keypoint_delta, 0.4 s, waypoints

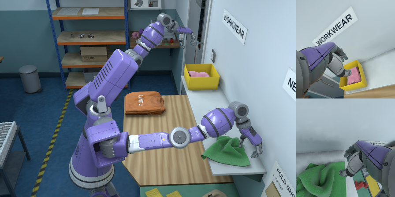R 480 887 889, -8 99 7, 78 10 -62, 50, tips 15 14 124, 21 79 125, 4 79 125, -13 80 122. L 248 612 1495, 27 96 7, -94 28 -21, 39, tips 15 -19 124, 21 -74 126, 4 -74 126, -12 -75 122. Base. Camera 2141, 0 56 83, 100 -1 0

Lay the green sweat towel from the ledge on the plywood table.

R511539477489491517489503505t500500500i500500500m500500500r500500500 L500500500496502499505499501t500500500i500500500m500500500r500500500 B500500500
